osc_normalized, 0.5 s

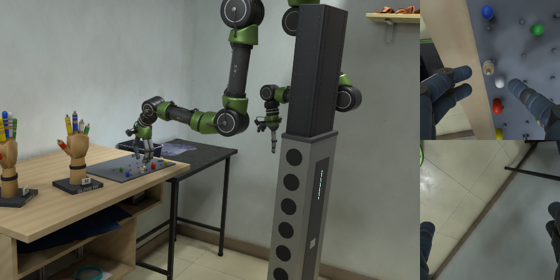R 208 -270 134, 33 -37 -87, 76 -43 48, 126, tips 0 -75 146, 12 74 147, -12 74 147. L 499 259 76, 0 0 -100, 99 -16 0, 41, tips 0 30 145, 12 -29 147, -12 -28 147. Base. Camera -730 1457 552, 58 -79 -22, -79 -60 7

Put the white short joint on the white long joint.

[0.000, 0.000, 0.000, 0.000, 0.000, 0.000, -1.00, 0.000, 0.000, 0.000, 0.000, 0.000, 0.000, 0.000, 0.000, 0.000, 0.005, 0.000, -0.170, 0.000, 0.000, 0.000, 0.58, 0.000, -0.048, 0.000, 0.000, 0.048, 0.000, 0.000, 0.056, 0.002, 0.000, 0.000, 0.000]
